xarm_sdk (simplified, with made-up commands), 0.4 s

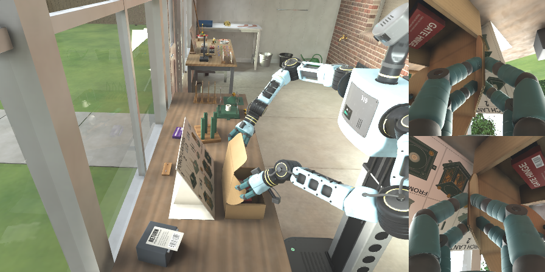R 536 -155 181, 51 43 -75, -70 71 -7, 0, tips 19 -15 129, 19 -1 127, -19 5 130, -19 -9 130. L 526 142 183, 56 -37 -74, 61 79 7, 0, tips 19 13 130, 19 0 129, -19 -4 129, -19 9 130. Base. Camera 657 891 864, 2 -86 -51, -100 -3 2
right.set_servo_cartesian([536.4, -154.6, 180.8, -174.9, 41.4, -131.8])
right.set_gripper_position(0)
right.move_thumb(18.9, -15.5, 129.4)
right.move_index(18.6, -1.5, 126.5)
right.move_middle(-18.6, 4.6, 129.6)
right.move_ring(-18.6, -8.9, 129.7)
left.set_servo_cartesian([525.6, 141.8, 183.0, 174.9, 41.9, 138.7])
left.set_gripper_position(0)
left.move_thumb(18.5, 13.5, 129.6)
left.move_index(18.6, -0.2, 129.1)
left.move_middle(-18.6, -4.3, 129.3)
left.move_ring(-18.6, 8.9, 130.3)
base.move(0.0, 0.0, 0.0)

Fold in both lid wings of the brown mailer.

right.set_servo_cartesian([526.9, -128.7, 182.0, -178.3, 43.2, -163.7])
right.move_thumb(18.7, -5.9, 125.7)
right.move_index(18.6, -13.1, 118.8)
right.move_middle(-18.6, -14.4, 117.6)
right.move_ring(-18.6, 12.1, 118.5)
left.set_servo_cartesian([518.8, 116.8, 183.6, 178.3, 43.0, 169.7])
left.move_thumb(18.7, 1.0, 124.3)
left.move_index(18.6, 18.3, 117.2)
left.move_middle(-18.6, 14.3, 118.7)
left.move_ring(-18.6, -13.5, 117.9)
base.move(0.1, -0.1, 0.0)
